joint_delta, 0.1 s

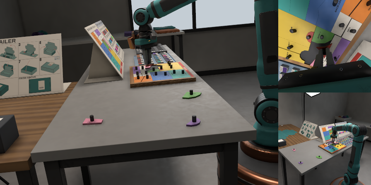R joints 12 0 110 0 70 28, 630 -118 63, 0 0 -100, 64 77 0, 11. Camera 378 1248 331, 21 -93 -30, -98 -19 -9

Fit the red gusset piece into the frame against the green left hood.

R499499504500495500489
